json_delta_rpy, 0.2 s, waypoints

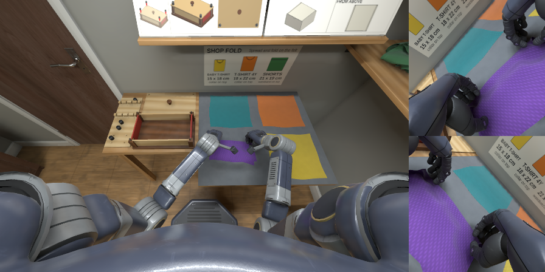R 443 -240 29, 0 -1 -100, 96 29 0, 13, tips 17 40 119, 20 65 123, 4 71 123, -13 74 122, -27 76 109. L 446 -61 27, 0 0 -100, -95 30 0, 43, tips 15 -19 124, 21 -78 125, 4 -77 125, -13 -75 122, -28 -76 109. Base. Head 0 60. Camera 99 -1 724, 50 0 -87, 0 -100 0

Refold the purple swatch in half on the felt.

{"right": {"position": {"x": 0.5, "y": -0.5, "z": 11.6}, "rotation": {"roll": 0.0, "pitch": 0.1, "yaw": 0.1}, "grip": 0.49, "thumb": {"thumb_x": -2.0, "thumb_y": -24.6, "thumb_z": 5.2}, "index": {"index_x": 0.6, "index_y": 12.8, "index_z": 1.8}, "middle": {"middle_x": 0.0, "middle_y": 7.3, "middle_z": 1.3}, "ring": {"ring_x": 0.0, "ring_y": 5.4, "ring_z": 0.0}, "little": {"little_x": 0.1, "little_y": 4.9, "little_z": 0.0}}, "left": {"position": {"x": 1.8, "y": 0.6, "z": 12.0}, "grip": 0.48, "thumb": {"thumb_x": 0.0, "thumb_y": 4.0, "thumb_z": 0.3}, "index": {"index_x": 0.0, "index_y": -0.5, "index_z": 0.3}, "middle": {"middle_x": 0.0, "middle_y": -1.4, "middle_z": 0.5}, "ring": {"ring_x": 0.0, "ring_y": -3.6, "ring_z": 0.0}, "little": {"little_x": 0.0, "little_y": -4.4, "little_z": 0.1}}}
